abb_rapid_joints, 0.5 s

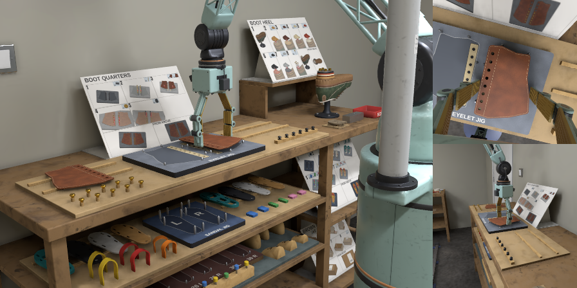R joints 7 43 108 0 29 -14, 769 -91 53, 0 0 -100, 11 -99 0, 142. Torso joints 161. Camera -433 1061 477, 69 -67 -26, -70 -71 -2
MoveAbsJ [7.1,43.3,107.9,0.3,28.8,-13.5], vmax, fine, tool0;
g_MoveTo 142.4;
Set_torso [161.2];

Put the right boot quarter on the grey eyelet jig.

MoveAbsJ [7.1,43.9,107.9,0.3,28.1,-13.5], vmax, fine, tool0;
g_MoveTo 136.6;
